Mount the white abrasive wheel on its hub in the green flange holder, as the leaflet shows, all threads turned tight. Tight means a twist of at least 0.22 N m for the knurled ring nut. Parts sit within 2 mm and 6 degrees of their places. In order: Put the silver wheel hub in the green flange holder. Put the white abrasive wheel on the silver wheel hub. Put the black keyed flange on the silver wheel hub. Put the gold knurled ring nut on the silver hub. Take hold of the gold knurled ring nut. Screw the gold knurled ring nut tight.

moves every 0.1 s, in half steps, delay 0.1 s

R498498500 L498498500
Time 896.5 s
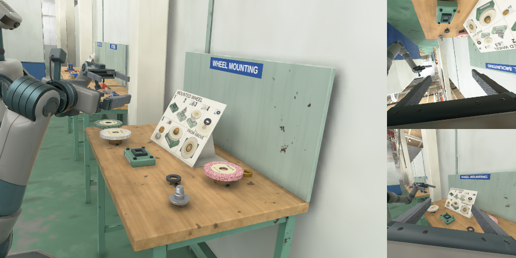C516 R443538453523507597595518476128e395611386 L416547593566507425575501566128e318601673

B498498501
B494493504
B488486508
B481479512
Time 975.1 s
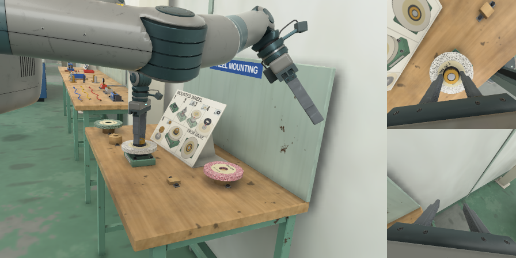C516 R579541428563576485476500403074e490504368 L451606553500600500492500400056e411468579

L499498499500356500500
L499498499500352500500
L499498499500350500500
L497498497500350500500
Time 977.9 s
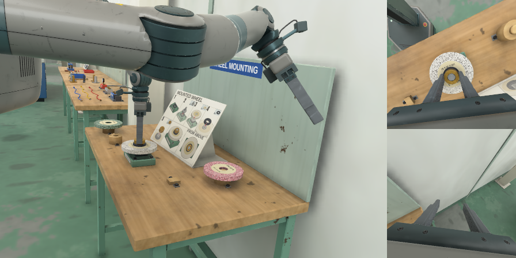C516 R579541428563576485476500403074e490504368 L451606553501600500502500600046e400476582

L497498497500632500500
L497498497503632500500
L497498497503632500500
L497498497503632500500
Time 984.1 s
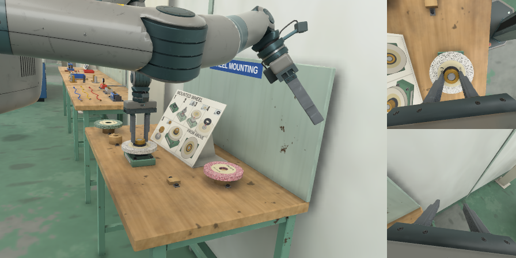C516 R579541428563576485476500403074e490504368 L451606553500600500413501450046e435456567

hold
hold
L497498497500500500500
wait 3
L497498497500500500517
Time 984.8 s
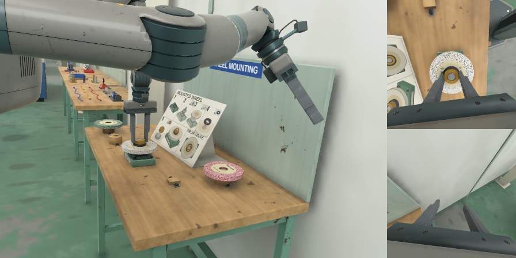C516 R579541428563576485476500403074e490504368 L451606553500600500413500451045e436456567

hold
hold
hold
hold
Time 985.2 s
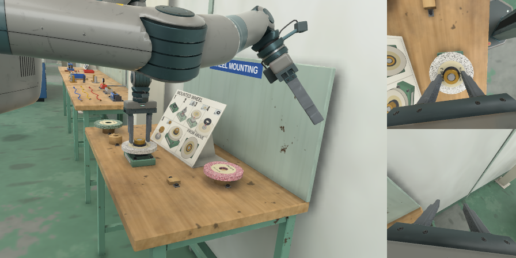C516 R579541428563576485476500403074e490504368 L451607553500600500413500451062e436456567

hold
L496492499
L496472496500502500500
L493446493e528442458
L483416486e531410435
L470398479e523394424
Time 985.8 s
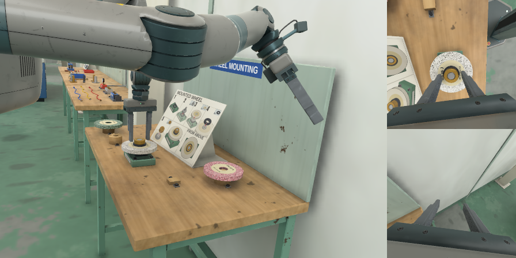C516 R579541428563576485476500403074e490504368 L451602553500600500412500452062e438449562

L449398463e494398435
L436410453e469414455
L438432455e460438472
L448452465e469458480
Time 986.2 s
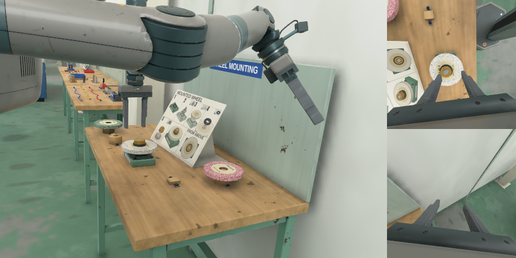C516 R579541428563576485476500403074e490504368 L444586547501600500412501452062e432434555

L467472479e487476484
Le501488490
hold
L496498496
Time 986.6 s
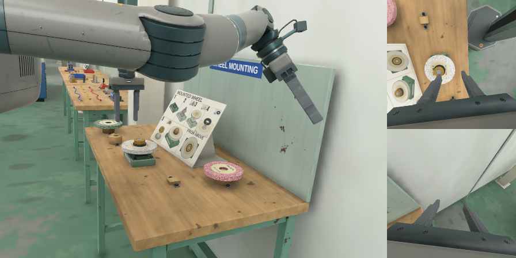C516 R579541428563576485476500403074e490504368 L439582544500600500412501452062e429430553

hold
hold
hold
hold
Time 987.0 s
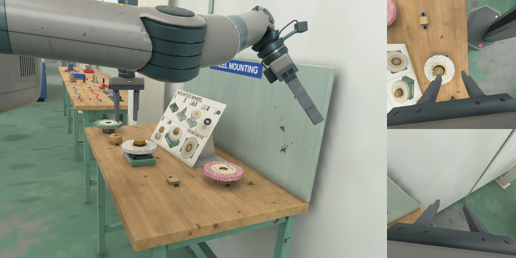C516 R579541428563576485476500403074e490504368 L439582544500600500412500452062e429430554

hold
hold
hold
hold
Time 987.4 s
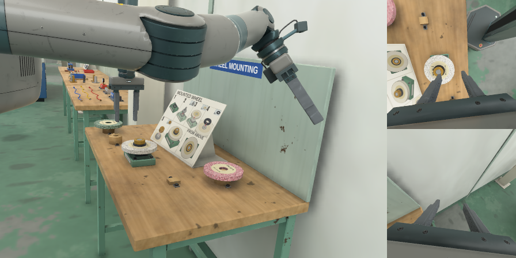C516 R579541428563576485476500403074e490504368 L439582544500600500412500452062e429431554

hold
hold
hold
hold
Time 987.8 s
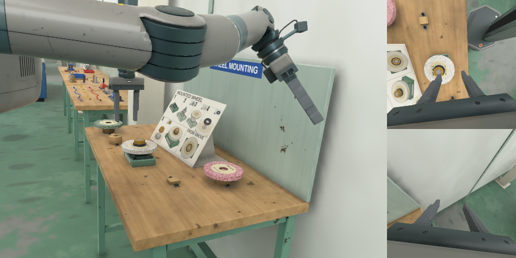C516 R579541428563576485476500403074e490504368 L439582544500600500412500452062e429431554

done
